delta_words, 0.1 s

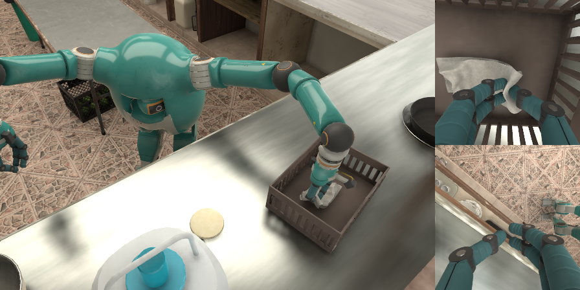R -565 676 584, 0 100 1, 19 -1 98, 3, tips 0 -10 145, 12 10 147, -12 9 147. L 282 755 537, -1 100 0, -68 -1 -74, 0, tips 0 10 146, 12 -8 147, -12 -7 146. Camera 816, 0 71 70, 100 0 0

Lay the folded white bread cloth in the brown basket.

R right 0 open 1t500500500i500500500m500500500 L right 1 up 4 tipaway 0 close 1t500491496i500507497m500506498
